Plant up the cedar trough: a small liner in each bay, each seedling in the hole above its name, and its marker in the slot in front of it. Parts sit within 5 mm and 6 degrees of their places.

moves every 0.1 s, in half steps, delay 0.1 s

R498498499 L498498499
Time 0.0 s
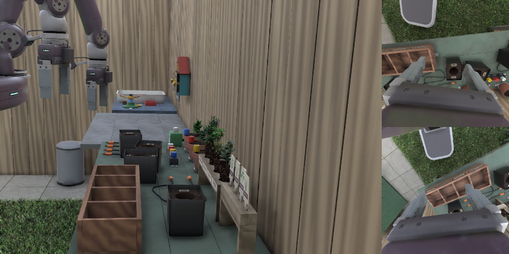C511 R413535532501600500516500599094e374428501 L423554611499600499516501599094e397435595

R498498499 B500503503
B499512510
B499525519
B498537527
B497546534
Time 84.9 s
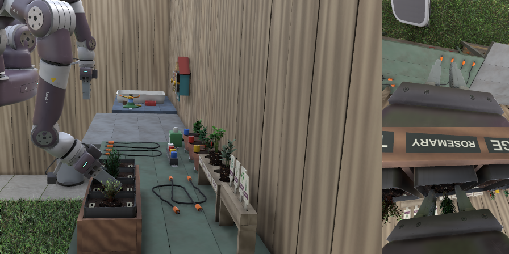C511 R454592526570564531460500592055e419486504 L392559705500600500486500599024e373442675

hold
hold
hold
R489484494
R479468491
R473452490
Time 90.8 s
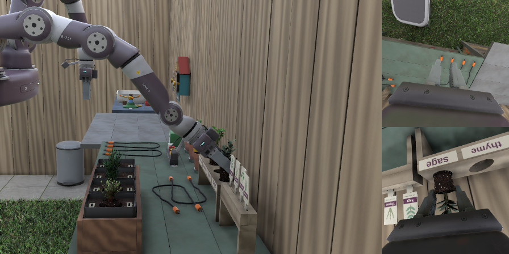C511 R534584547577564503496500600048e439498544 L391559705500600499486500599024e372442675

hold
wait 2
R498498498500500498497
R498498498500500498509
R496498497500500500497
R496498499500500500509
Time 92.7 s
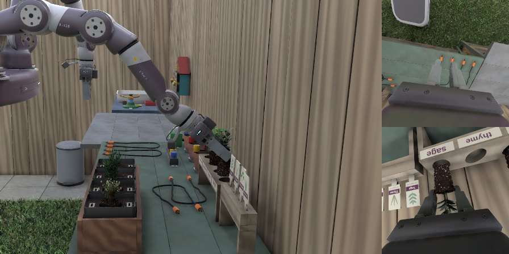C511 R530574547577564503496500600045e438489544 L391559705500600499486500599024e372442675

R406488495
R396490496
R391492497
R391494501
R392496505
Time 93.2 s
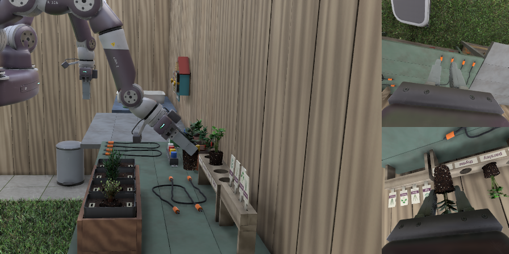C511 R500571547577564503496500600045e429470544 L391559705500600499486501599024e372442675

R392496507
R390498509e482476512 Le500500498
R390498509
R392500509
R393502511
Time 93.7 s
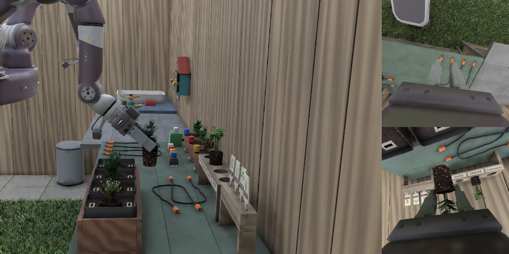C511 R474570549577564503496500600045e424465547 L391559705500600499486500599024e372442675

R400506510
R410512510
R435522505
R459528502
R480522501
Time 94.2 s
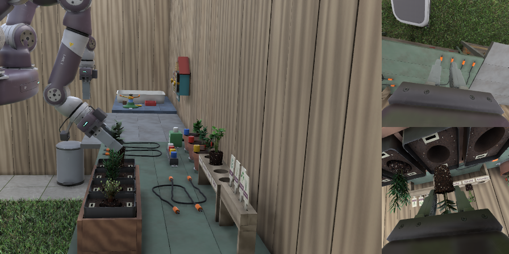C511 R452574552577564503496500600045e421469553 L391559705500600499486501599024e372442675

R492512499
hold
hold
hold
hold
hold
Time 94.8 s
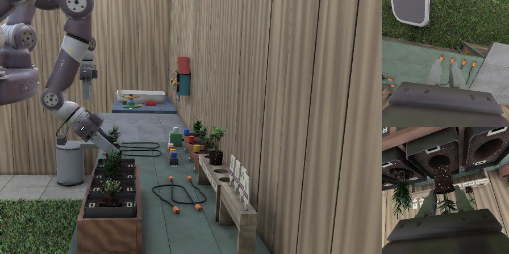C511 R450576552577564503496500600045e421473554 L391559705500600499486501599024e372442675

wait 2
R499514496498500500500 Le495504491
R501532494
R501542494
R499548496
R496548497
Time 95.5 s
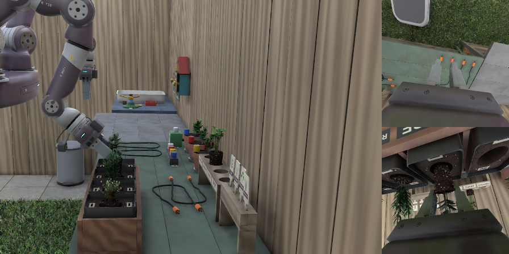C511 R451584552577564503496501600045e424482554 L391559705500600499486500599024e372443674

R496542497
R496528497500498500500
R496514499
hold
R498500498
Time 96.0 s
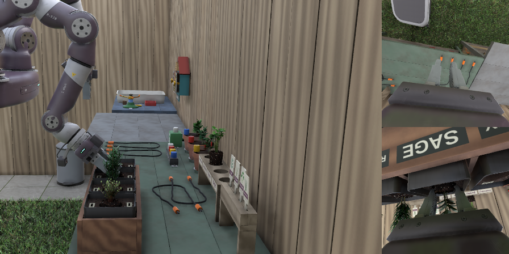C511 R451592552577564503495501600045e425489554 L391559705500600499486501599024e372443674

hold
hold
R498498498500500500511
hold
hold
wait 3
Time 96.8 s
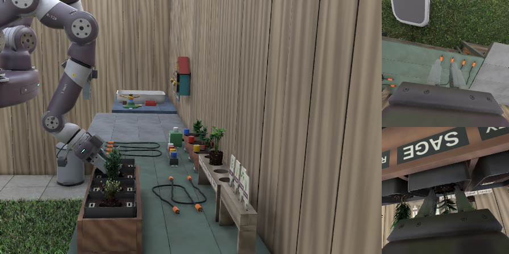C511 R451592552577564503495501600047e425489554 L391559705500600499486501599024e372443674

hold
hold
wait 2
R490486499
R480468497
R470448498
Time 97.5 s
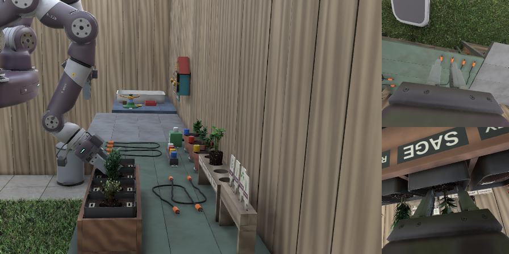C511 R450590552577564503495501600056e424487554 L392559705500600499486501599024e372443674

R470430498500500500505
R480412497
R494400499
R506400503500498498500
R517412508500496498500
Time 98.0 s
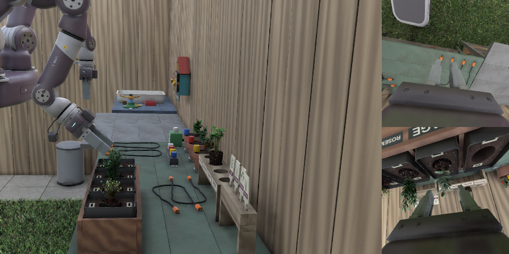C511 R445571552577564503495501600061e418468554 L391559705500600499486501599024e372443674

R541440522500492500500
R564468533500488500500
R579496541500486500500
R589514545502484500500
R592522547502484500500
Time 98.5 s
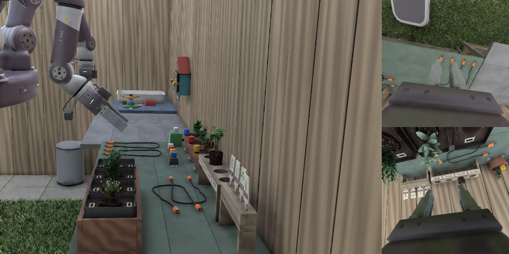C511 R458558559576564509487501599061e412453553 L391559705500600499486501599024e372443674

R590522547500486500500
R588522549500488500500
R588520547502492500500
R588522547502494500500
R589522545500494500500
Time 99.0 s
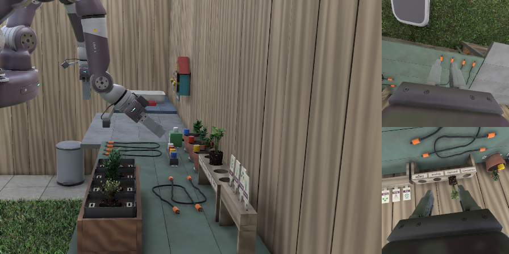C511 R483565572574564518475501597061e421461556 L391559705500600500486500599024e372443674

R591524543
R589524543500496500500
R584526538
R576524531502498498500
R559520522
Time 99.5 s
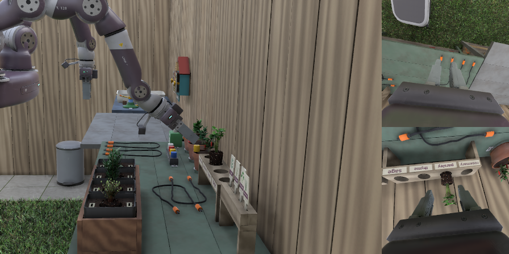C511 R508572584573565521472501596061e430476561 L392559705500600500486500599024e372443674

R542516514
R523510507
R510504501
R504500499
hold
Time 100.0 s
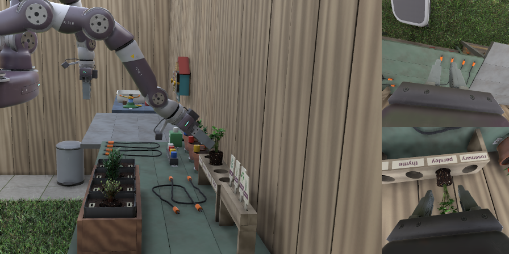C511 R519576588574564522471501596061e433486563 L391559705500600499486501599024e372443674

hold
hold
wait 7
R506504499
R518512501
R526518504
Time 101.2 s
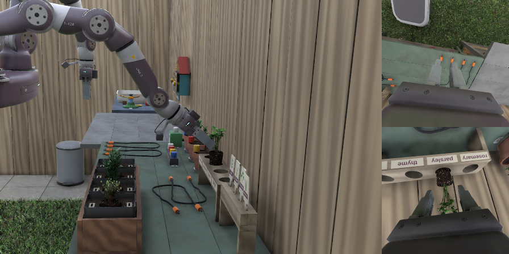C511 R520577588574564522471500596061e434487563 L391559705500600499486501599024e372443674

R527522506
R525520506
R520516505500500500500
R510508501
R504502501
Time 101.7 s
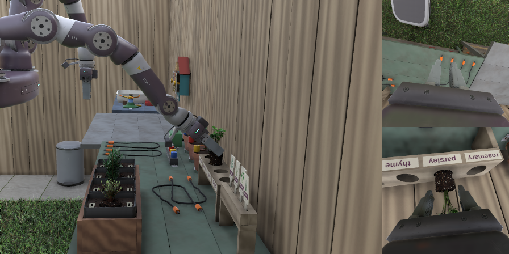C511 R528583589573564522471501596061e436498563 L392559705500600499486501599024e372443674

hold
hold
R498498498502500500497
R498498498502500500496
hold
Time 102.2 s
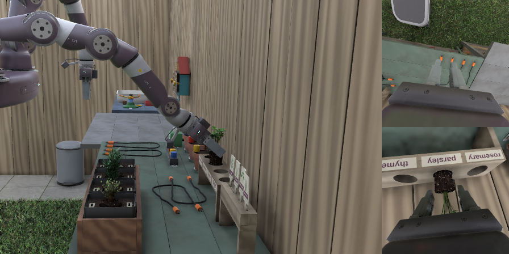C511 R528583590573564522471500596058e436500563 L391559705500600499486501599024e372443674

R498498498500500500497
hold
R498498498500500500497
hold
R498498498500500500497
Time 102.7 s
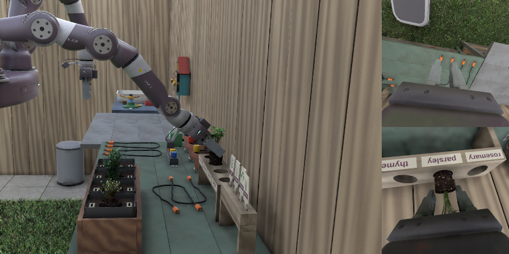C511 R528583590573565522471500596051e436500563 L391559705500600499486501599024e372443674

hold
R496496497500500500497
hold
hold
R498498500
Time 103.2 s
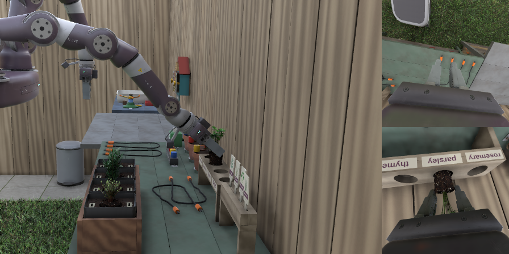C511 R528583590573565522471500596045e436499563 L391559705500600499486501599024e372443674

hold
hold
hold
R498482498
R496464497
R489454494
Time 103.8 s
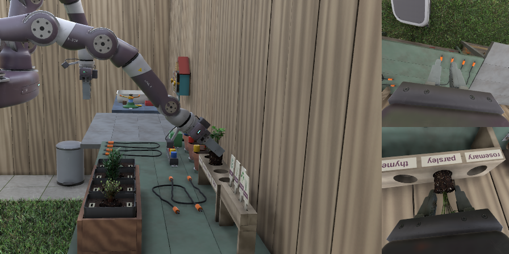C511 R528582590573565522471500596045e436498563 L392559705500600499486501599024e372443674

R477456491
R454466483
R429480476
R411488471
R401490472500500500500
